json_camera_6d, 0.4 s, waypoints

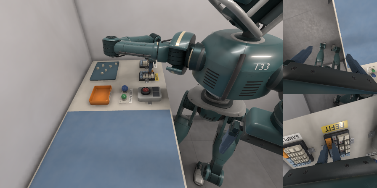R 61 -176 993, -9 76 64, -1 65 -76, 14. L 238 140 296, 3 74 67, -87 -31 39, 110. Base. Camera 586, -3 -74 -67
{"right": {"position": [0.061, -0.176, 0.993], "rotation": [0.996, 0.076, 0.052, -0.009, 0.647, -0.763], "gripper": 0.014}, "left": {"position": [0.238, 0.140, 0.296], "rotation": [-0.496, 0.594, -0.634, -0.868, -0.313, 0.385], "gripper": 0.110}, "base": [0.000, 0.000, 0.000]}

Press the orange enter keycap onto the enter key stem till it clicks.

{"right": {"position": [0.062, -0.171, 0.996], "rotation": [0.996, 0.075, 0.052, -0.009, 0.647, -0.763], "gripper": 0.012}, "left": {"position": [0.238, 0.140, 0.296], "rotation": [-0.495, 0.594, -0.634, -0.868, -0.313, 0.385], "gripper": 0.110}, "base": [0.000, 0.000, 0.000]}
